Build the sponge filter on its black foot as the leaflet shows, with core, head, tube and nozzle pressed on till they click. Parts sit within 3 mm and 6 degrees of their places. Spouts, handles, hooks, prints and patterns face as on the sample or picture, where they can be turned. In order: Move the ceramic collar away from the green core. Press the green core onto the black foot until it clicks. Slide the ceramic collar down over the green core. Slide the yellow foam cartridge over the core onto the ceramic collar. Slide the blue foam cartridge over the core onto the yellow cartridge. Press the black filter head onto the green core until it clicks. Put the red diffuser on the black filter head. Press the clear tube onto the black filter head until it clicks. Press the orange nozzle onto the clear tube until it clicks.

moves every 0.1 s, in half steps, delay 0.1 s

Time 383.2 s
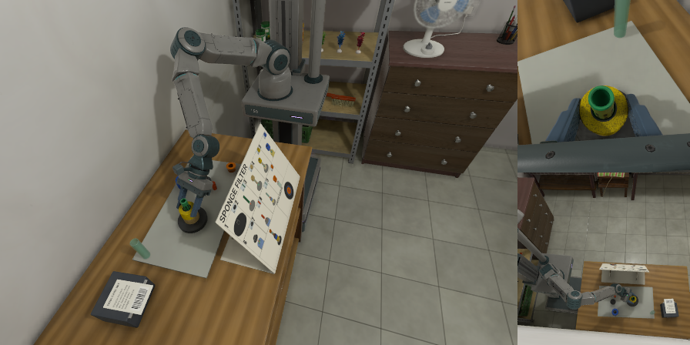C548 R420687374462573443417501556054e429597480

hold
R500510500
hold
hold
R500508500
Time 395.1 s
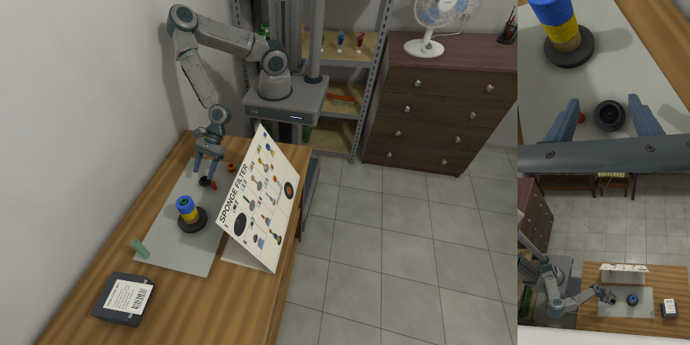C548 R428689417462573442417500555056e421589509

R498508507500500500497
hold
R500500500500500500497
hold
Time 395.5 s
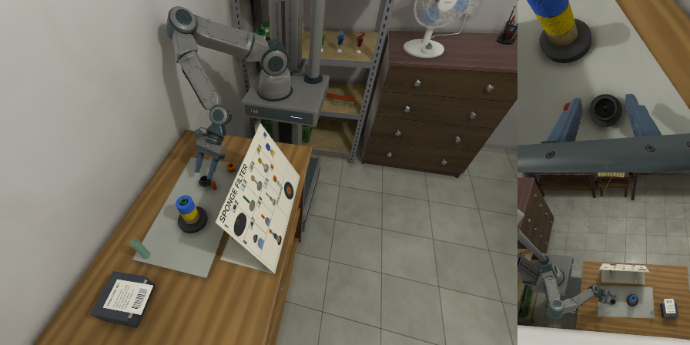C548 R428690418462572442417500555050e420590510

R502500499500500500497
R499506498500500500495
R495516494
R494522492
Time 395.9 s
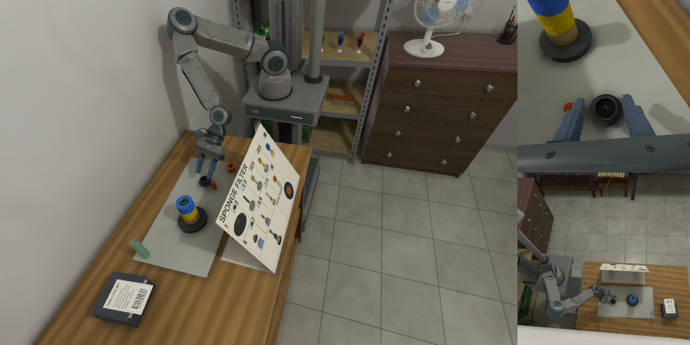C548 R428692417462572442417500555045e420591509

R496526495
R499520498
R500510500
hold
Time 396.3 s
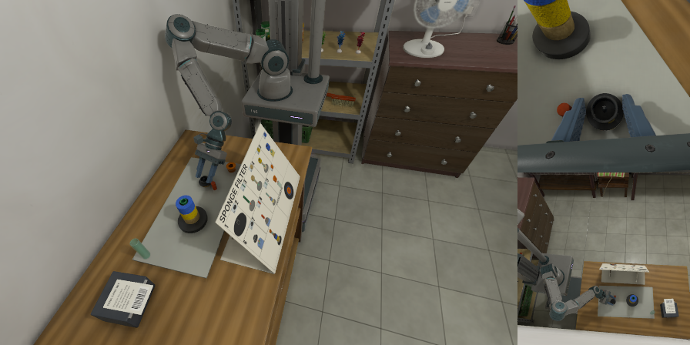C548 R427696416462572442417500555045e418595508

hold
R500500500500500500485
hold
hold
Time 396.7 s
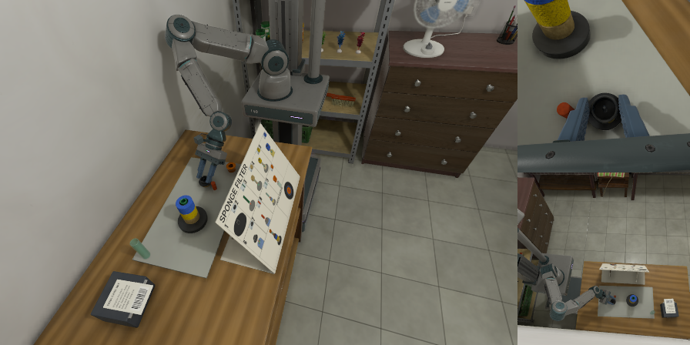C548 R427696417462572442417500555033e418595508

hold
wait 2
R500486500
R499468498
R499444496
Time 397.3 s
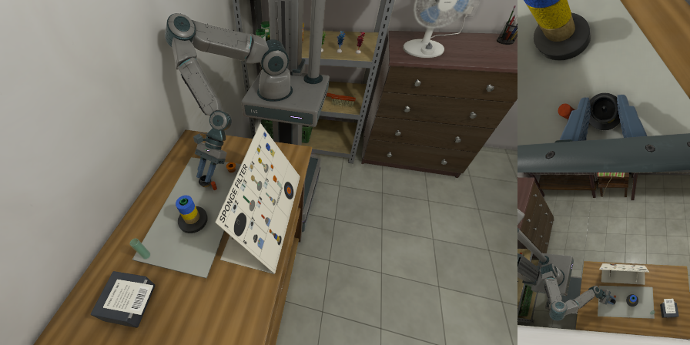C548 R427693416462572442417500555033e419592508

R499430490
R502428465
R500434438503500500500
R502438418e541464455
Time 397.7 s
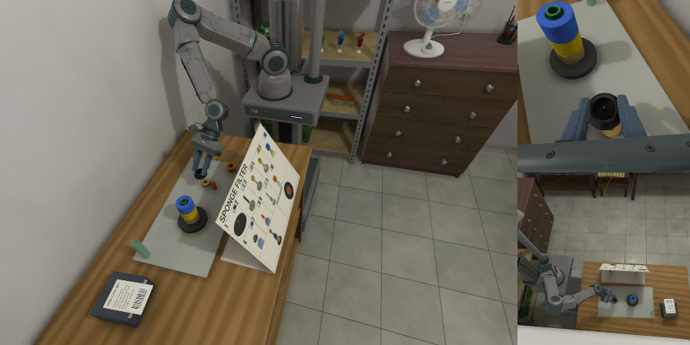C548 R427678409462573443417500555033e428579506

R502440412e536476452
R501444416
R500448425
R501460445
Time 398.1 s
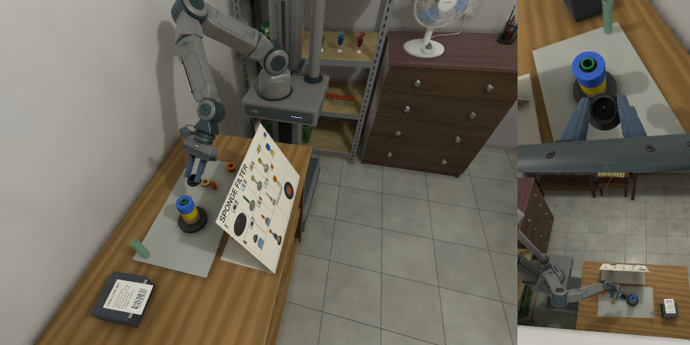C548 R427665391462573443416500555033e436575496

R500476466
R498490486
R499498496
hold
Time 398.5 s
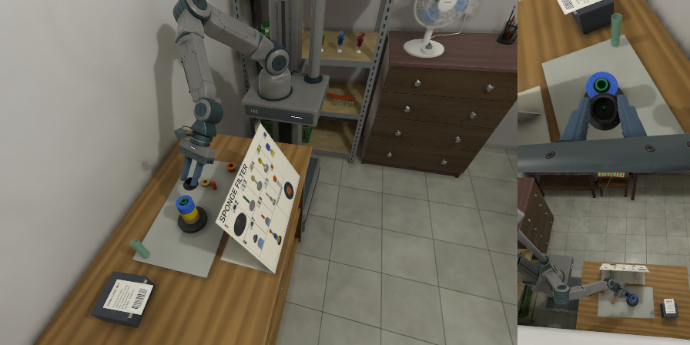C548 R427662386462573443417500555033e437574494

R500500500
R499500498
R494500489
R486500477
R478502461
R473502449
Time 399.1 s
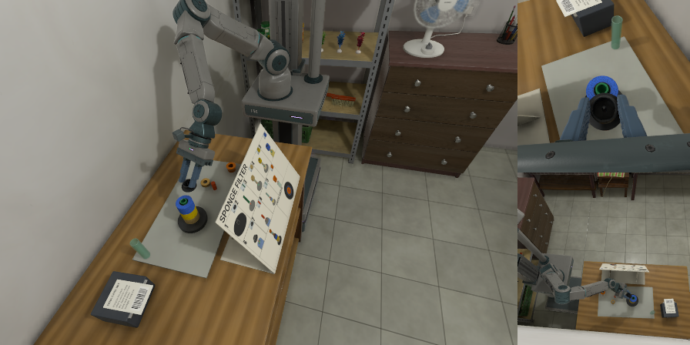C548 R425662382462572443417500555033e437577491

R478510458
R485518476
R494518492e488522492
R499516498e489516496
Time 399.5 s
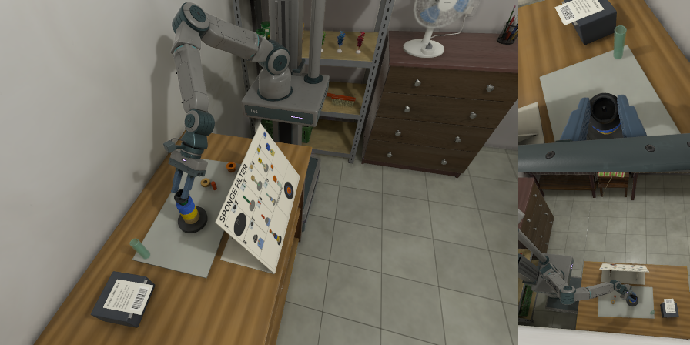C548 R421665375462572443417500555033e435583486

R500516500e495510497
R502512499
R500512500
R500512500
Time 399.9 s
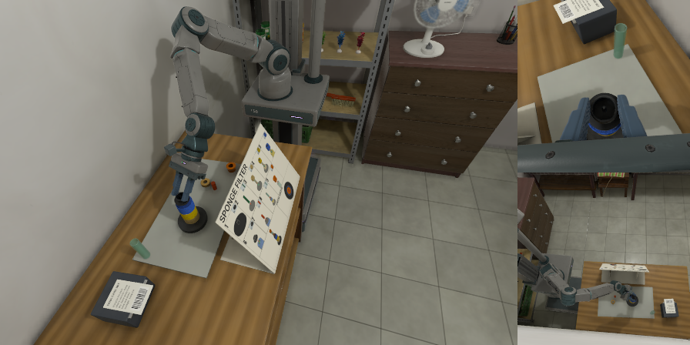C548 R421666375462572442417500555033e434584486

R500510500
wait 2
R500518500503500497500
R500524497505500496500
hold
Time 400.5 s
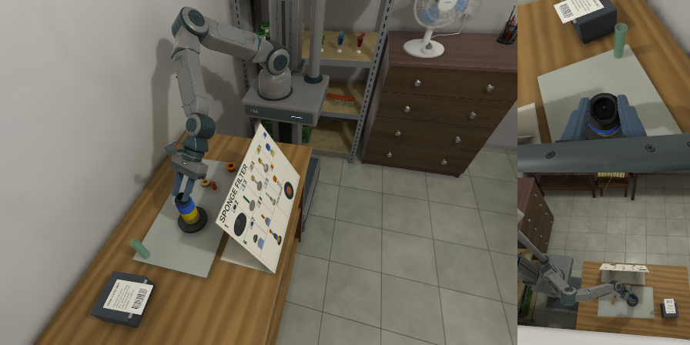C548 R421667375462572442416500555033e434584485

R500520497
hold
hold
R499530498503500497500
R499542498505500496500
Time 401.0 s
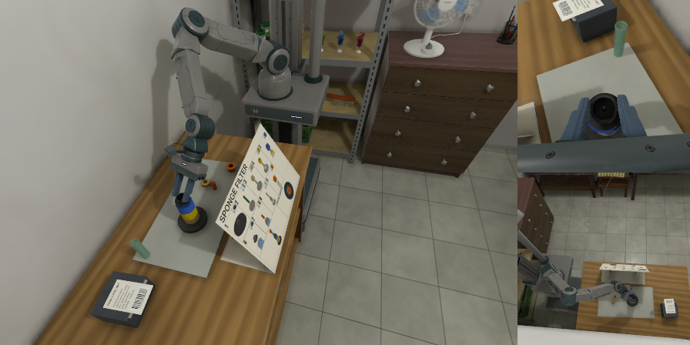C548 R421667375462573443417500555033e434585485

R499550498506500495500
R499550498506500495507
R497546497
hold
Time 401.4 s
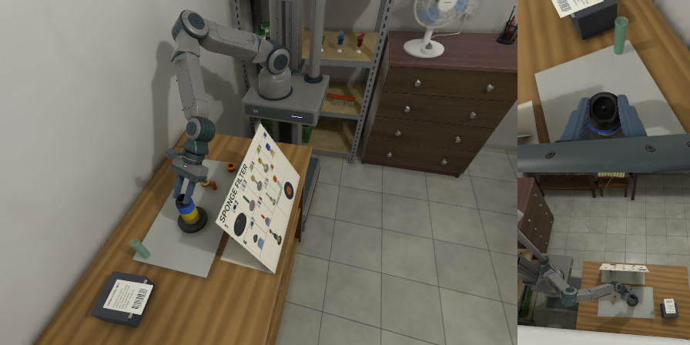C548 R421670375462573443417500555033e434586484

hold
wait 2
R499534498
R499526498504500499500
R500516500503500500500
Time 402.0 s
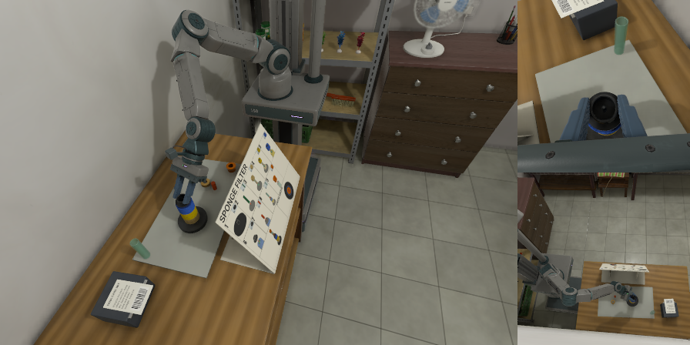C548 R421670375462573442417501555033e434586484

R500508500501500502510
R500506500
hold
hold
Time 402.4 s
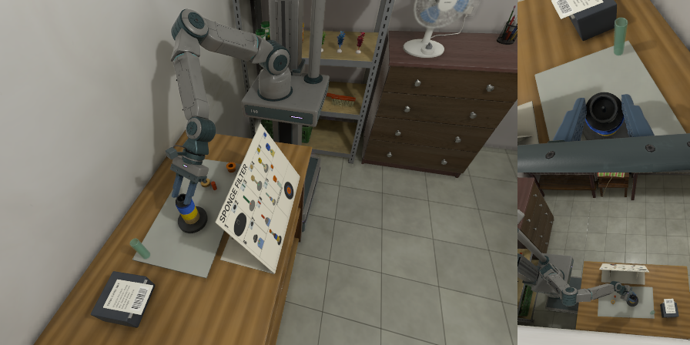C548 R421670375462572442417500555043e434585485

R502504499
R500492500
R500478500
R502466506
R507466515
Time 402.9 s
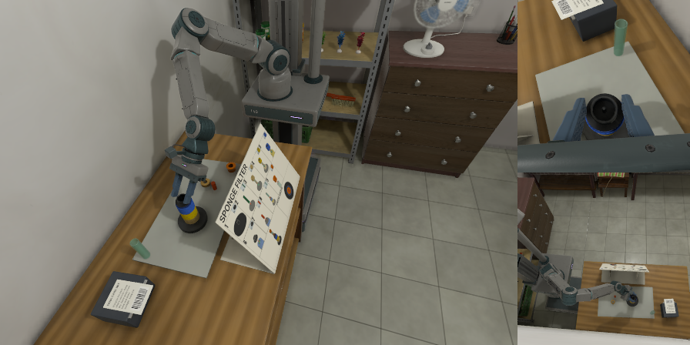C548 R421667375462573443416500555043e435582486

R516492531e498482525
R521522547500500500492
R528548565
R535560577
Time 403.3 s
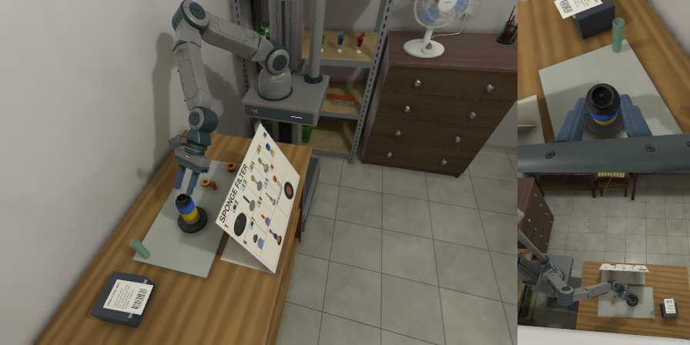C548 R425667383462573443416500555035e435579491

R539564582e472516529
R538564580497500500500
R534562576
R533556568
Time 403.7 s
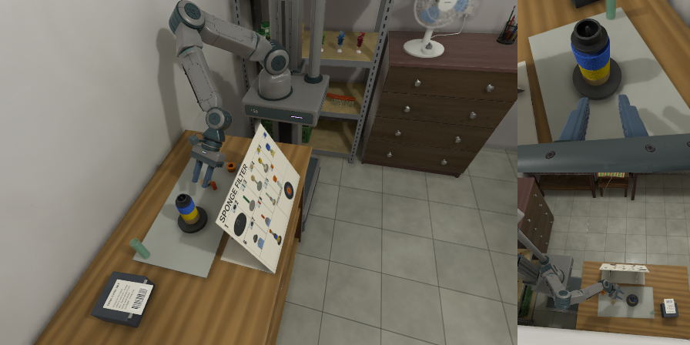C548 R434683403462572442417500555035e428584497

R525540549
R516526531
R507512515
hold
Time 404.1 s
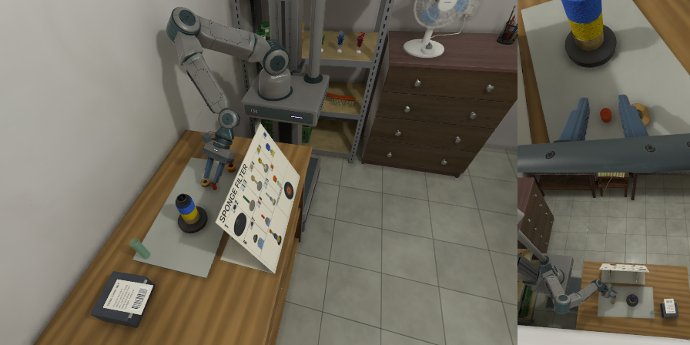C548 R438689410462572442417500555035e425588498

hold
R496514495
R494528492
R495534494
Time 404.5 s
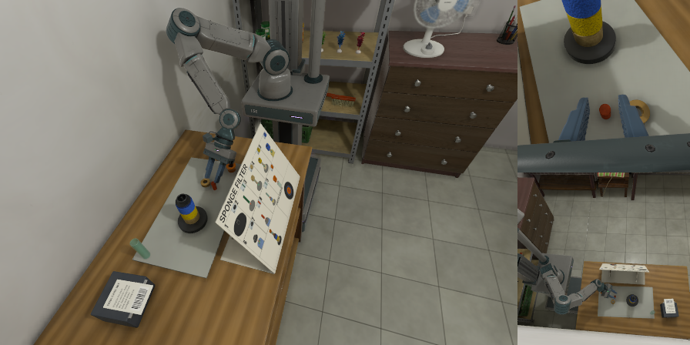C548 R437692410462573443417500555035e424590497

R497532497
R500520500
hold
hold
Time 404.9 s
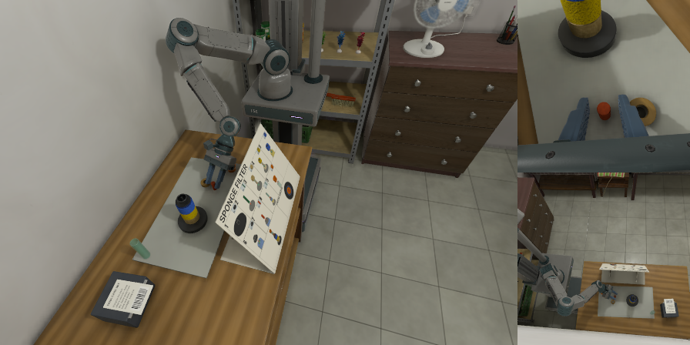C548 R437697409462573443417500555035e422594496

R500498500500500500475
hold
hold
R500500500
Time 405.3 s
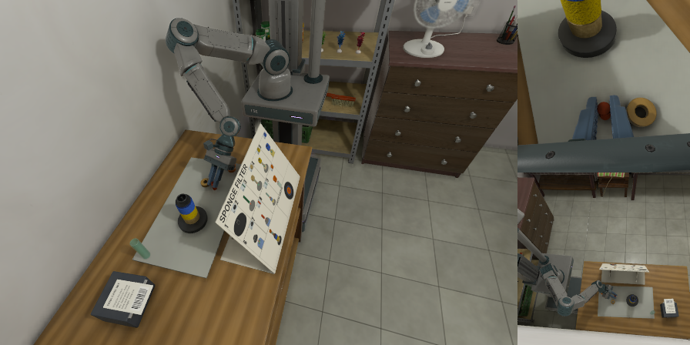C548 R437696409462573443417500555014e422594496

R500500500500500500496
R500500500500500500505
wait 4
R500488500
R499472498
R494450487e519458513
R487432472e529446510
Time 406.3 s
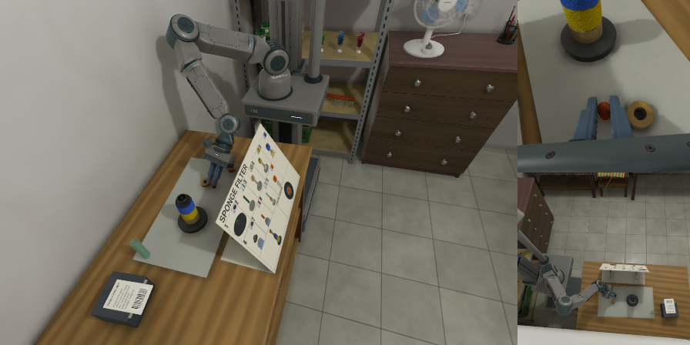C548 R436691408462572442417500555014e425589497

R480422454e538440502
R475420442e543446495
R473420436e542454491
R473420436e539460488
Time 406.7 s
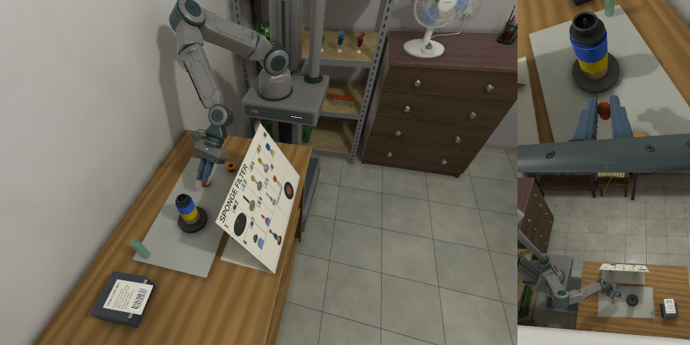C548 R431673396462572442417500555014e433577497

R475424442501500502500e532470489
R478434448
R484452462500500500500
R489472478
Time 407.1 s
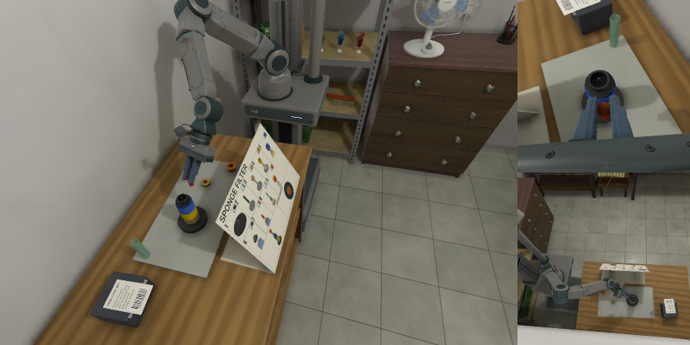C548 R426659385462572443416500555014e439573494

R495488491
R499496498
hold
hold
R494500489
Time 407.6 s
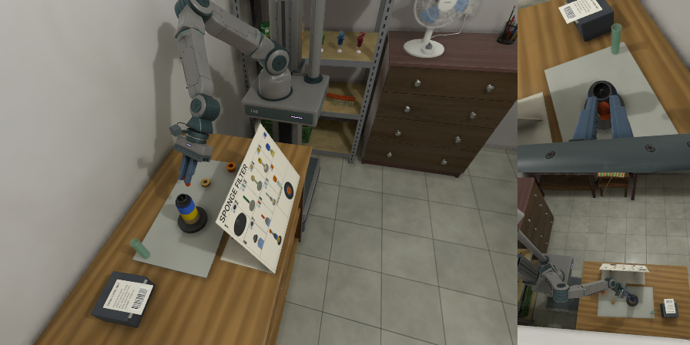C548 R426657384462572442416500555014e439572494

R488502479502500499500
R481502464
R479502455
R483512464
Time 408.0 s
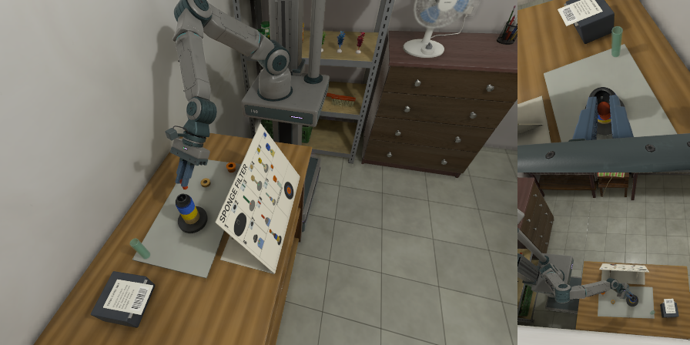C548 R422657377462573443416500555014e438577489

R491520479
R496522493
R500520497
R500524500
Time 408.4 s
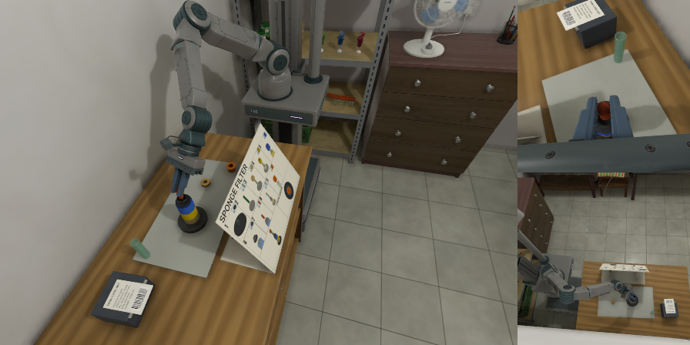C548 R421661374462573443416500555014e437580486

R500528500
R499530498502500499500
R499528498503500497500
R499528498
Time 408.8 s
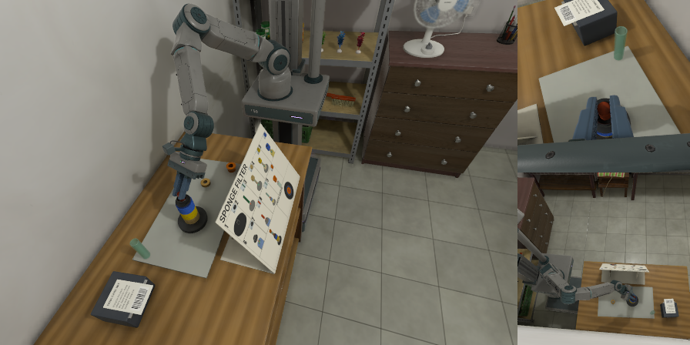C548 R421664374462572442416500555015e436582485

hold
hold
R499536498506500498500
R496544498507500496500
R496544498e487526490
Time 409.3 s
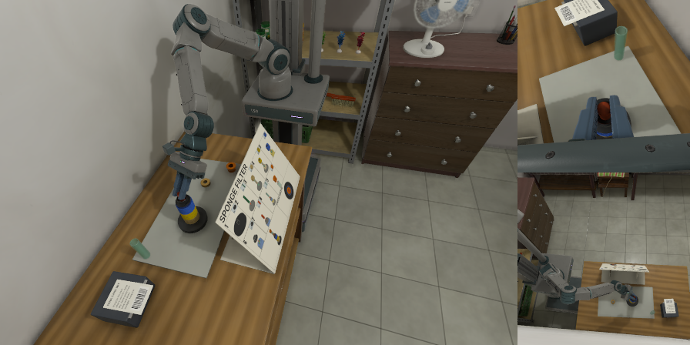C548 R421665374462572442416500555015e436583484

hold
hold
R499538498
R499538498506500498492
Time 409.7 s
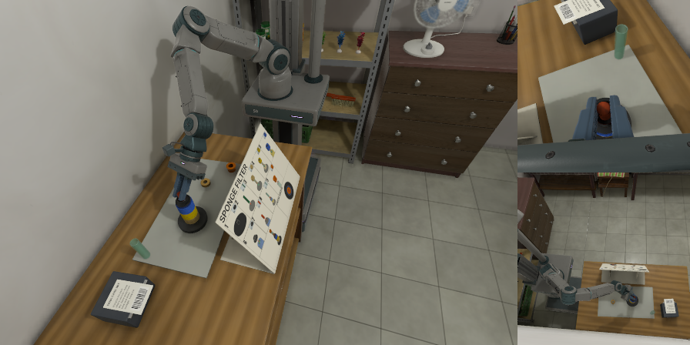C548 R421666374462573442416500555015e435583484

hold
hold
R497542500507500496500
R497548500509500495500
hold
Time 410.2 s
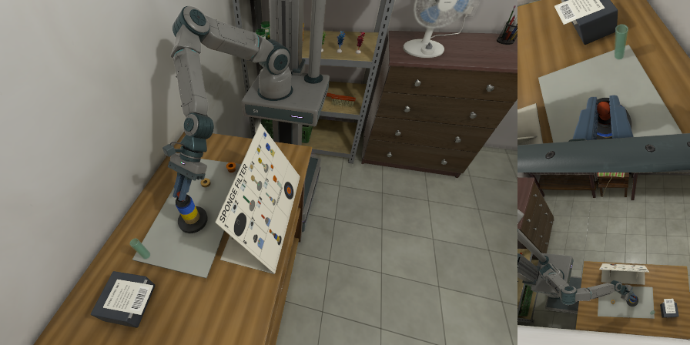C548 R421666374463573442416500555014e435584484

hold
R497538500506500498500
R497526500504500499500
R499514498503500500500
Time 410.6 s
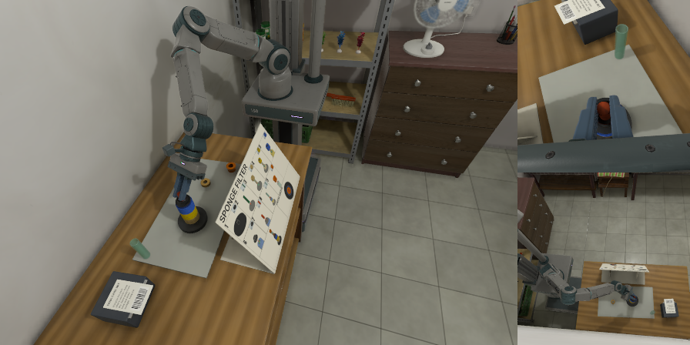C548 R421666374463572442416501555014e435583485

R500506500501500502513
R500502500
R499500498
hold
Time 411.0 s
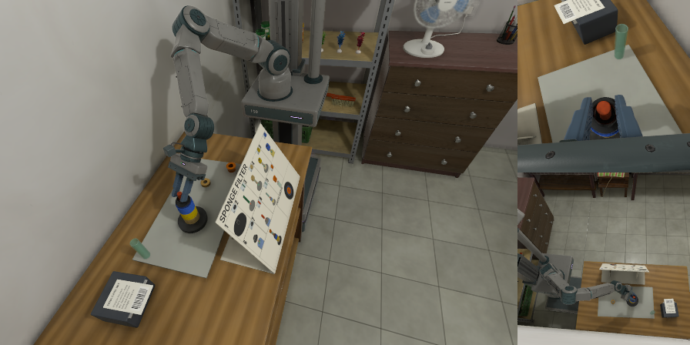C548 R421666374462572442416500555027e436583485

R501498502
R504492507
R506482513
R504472515
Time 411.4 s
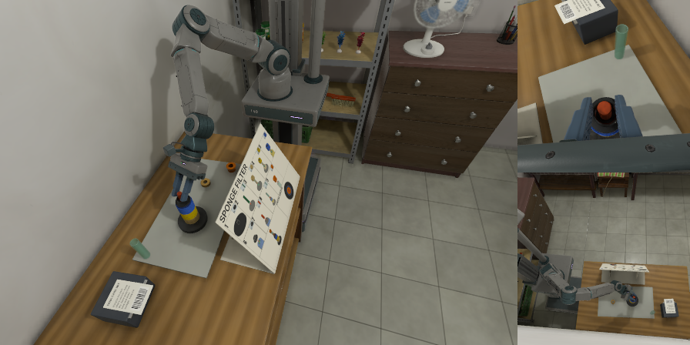C548 R421664375462573442416500555027e436581486

R499470508
R481480490498502501500
R462492467
R444506445498504501500e482548468
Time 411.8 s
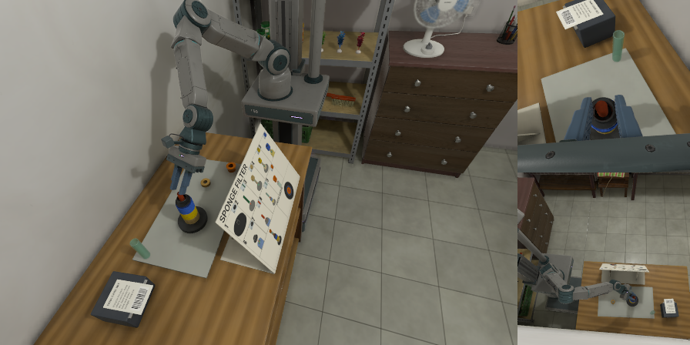C548 R419659374461572442417500555027e437580486

R432514434497504500519
R428524432
R430532431497502503500
R434540433495504504500
